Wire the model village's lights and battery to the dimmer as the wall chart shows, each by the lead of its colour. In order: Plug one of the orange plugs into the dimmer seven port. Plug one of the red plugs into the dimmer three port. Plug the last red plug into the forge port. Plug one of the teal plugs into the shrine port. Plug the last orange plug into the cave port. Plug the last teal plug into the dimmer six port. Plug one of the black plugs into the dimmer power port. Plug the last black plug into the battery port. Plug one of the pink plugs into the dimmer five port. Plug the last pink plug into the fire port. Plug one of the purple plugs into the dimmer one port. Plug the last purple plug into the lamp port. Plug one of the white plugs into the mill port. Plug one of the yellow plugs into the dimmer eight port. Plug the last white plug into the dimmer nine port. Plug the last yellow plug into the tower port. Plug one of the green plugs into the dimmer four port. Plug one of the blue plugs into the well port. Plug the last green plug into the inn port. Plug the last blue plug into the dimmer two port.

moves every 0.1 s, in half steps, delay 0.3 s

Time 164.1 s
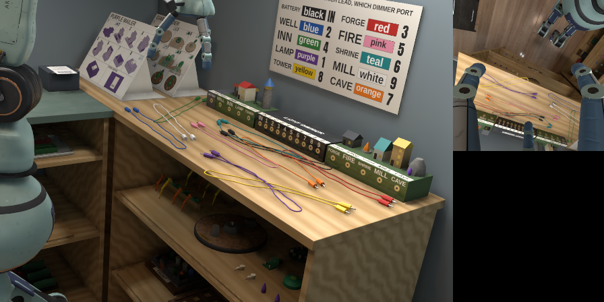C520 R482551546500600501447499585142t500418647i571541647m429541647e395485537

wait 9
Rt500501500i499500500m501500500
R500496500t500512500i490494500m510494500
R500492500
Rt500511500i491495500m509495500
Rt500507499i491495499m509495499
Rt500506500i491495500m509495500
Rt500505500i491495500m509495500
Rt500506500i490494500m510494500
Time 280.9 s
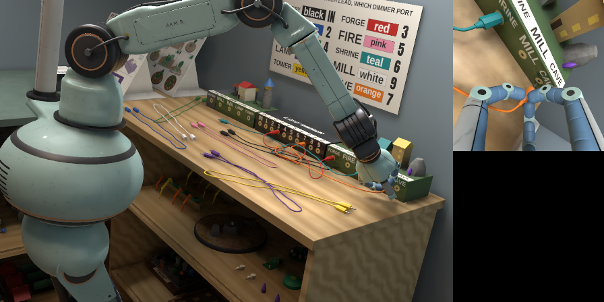C520 R616624559559571539578465448007t500486633i507504630m489508633e517519544

R501500503510500484500
R499500502517500476500
R500500500519500471500
R503500499516500474500
R503500499509500486500
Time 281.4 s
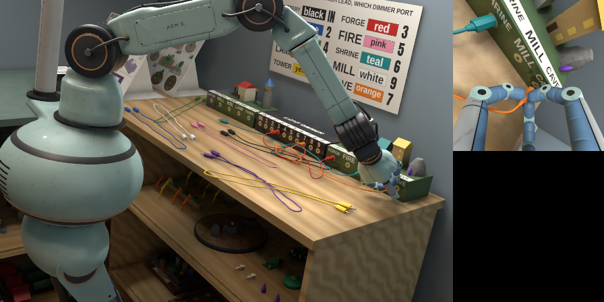C520 R618624561562566542576463447008t500486633i507504631m488508633e518521544

Ri499500500m505496497
hold
hold
Rm504496497
hold
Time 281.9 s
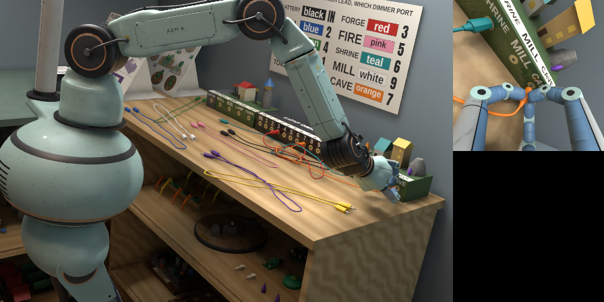C520 R618624560572550548569457442008t500486633i507504631m488508633e519524541

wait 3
Rm504496497
Ri499500499
R501500503m505496496
R503500503
Rt500504497i499499499
R505502504t500505497m506494496
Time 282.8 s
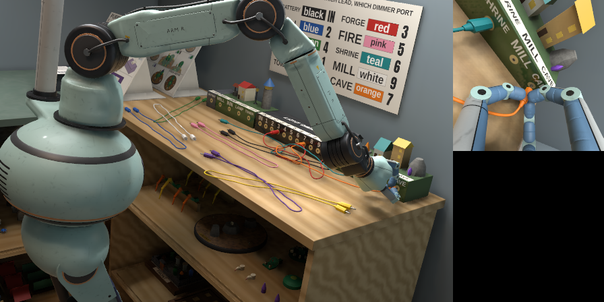C520 R618624560572550548569457442007t500486633i506504631m488508633e519524541

R505502504i498498498m506494495
R505502504t500506497i497498498m507493495
R507500505t500507496i496498498m508492494
R507500505i496498497m509492493
Rt500508495
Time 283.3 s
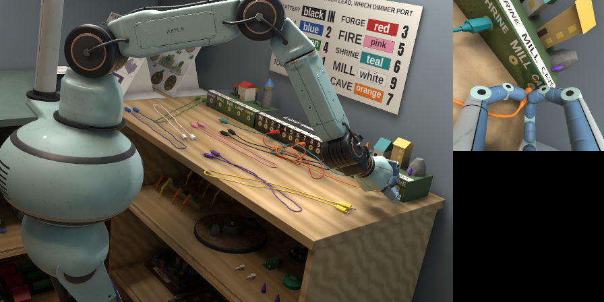C520 R619624561572550548569457442007t500486632i505503630m489509633e519525541

Ri497498498
Rm509491493
hold
Rt500506496i498499499m507493495
Rt500502499i499500500m502498499
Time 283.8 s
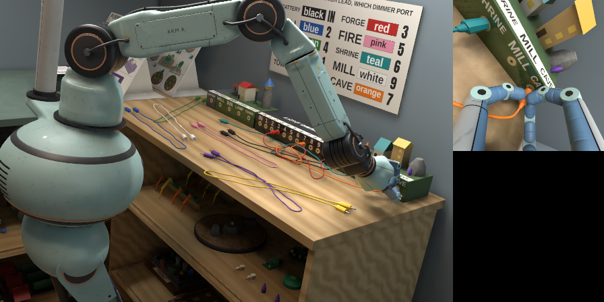C520 R620624561572550549569457442006t500486633i504503628m489509633e519525541

Rt500499500i501501500m499500500
Rt500497500i503502500m497502500
Rt500496500
R500502500
hold
Rt500501500i505502502m500499500
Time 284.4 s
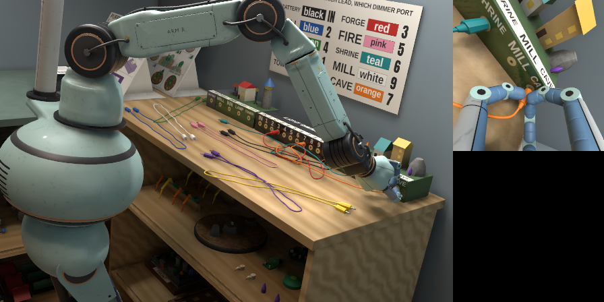C520 R620624561572550549569457442008t500485633i505503629m488509633e519525541

R498500499i506503503m500498500
R491500495i506503503
R485500488
R485502488500496500500m500499499
R493504491500492500500i501501501
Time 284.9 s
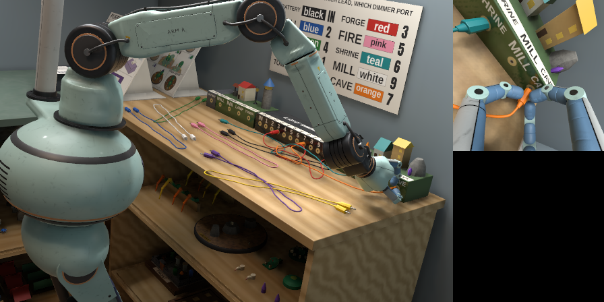C520 R619624561572550549569457442014t500483633i510506630m486510633e519525541

R498504495
hold
hold
Rt500506499i496498500m504497500
hold
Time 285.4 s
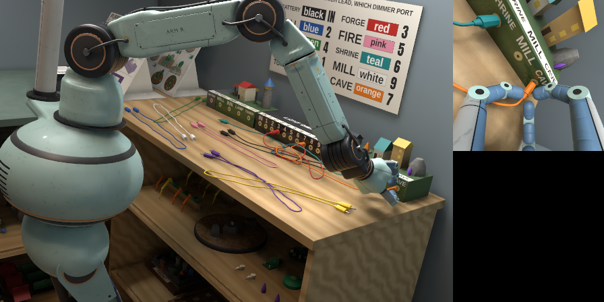C520 R617625559570550551571457445016t500484633i514508632m486508632e519525539

Ri496497500
Rt500504500i496497500m504498500
Rt500504500i496497500m504498500
Rt500499500i496498500m502499500
Ri496498500m500500499
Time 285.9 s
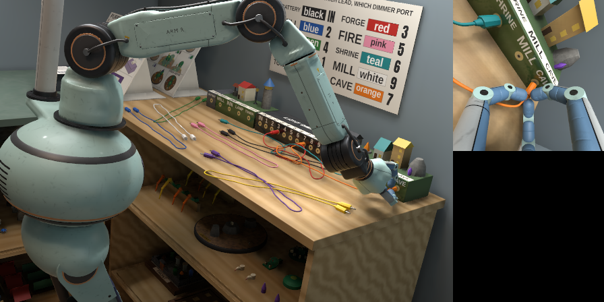C520 R617625559570550551571457445007t500489632i510506632m490506632e519525539

Rt500502499i498499499m503498498
Rt500506497i496498496m506497496
Rt500507497i495497495m508495495
R501500503t500507496
R506500506t500505497i497498498m506495496
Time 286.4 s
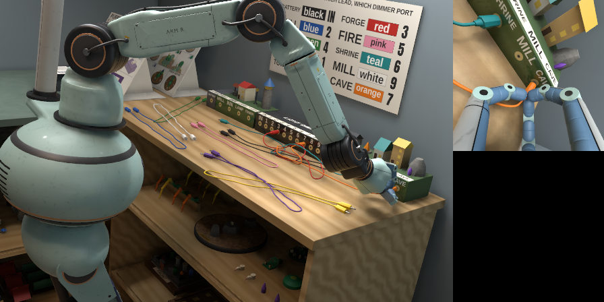C520 R617625559570550551571457445004t500488633i506503633m490506633e519525539

R514500509
R516500510m507495495
R517500512t500506496i496498497m508495494
R516498514
R516498514
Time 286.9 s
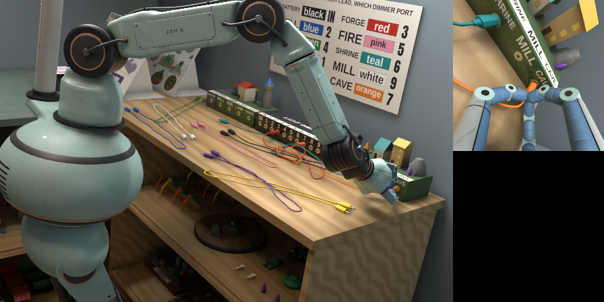C520 R617625559570550551571457445001t500490632i505503631m491506633e519526539

hold
R514500509
hold
hold
R507500505
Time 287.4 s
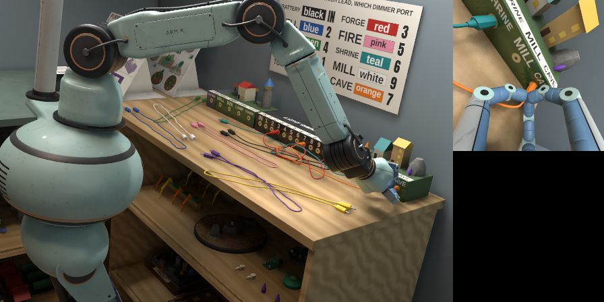C520 R618625560570550551571457445002t500490632i505503630m491506632e519526540

R499500502m508495495
Rt500502498i500500499m504497496
R502500501t500494500i508505501m496501499
Rt500489500i513507502m491504500
Rt500488501i513507503m490505501
Rt500493501
